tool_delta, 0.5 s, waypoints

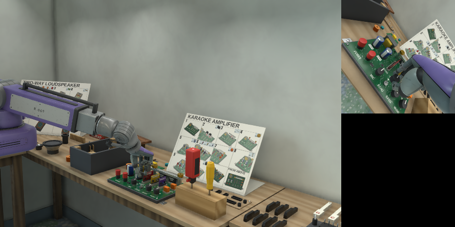R -105 565 1478, 11 99 -5, 46 -1 89, 13, tips 15 34 121, 25 64 123, 5 60 122, -8 29 64, -17 31 56. Base. Camera 646, 1 21 98, 100 -3 0

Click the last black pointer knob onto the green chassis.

R503497523499502491487t505525489i496482495m500490496r500500499l501500501 B500500500
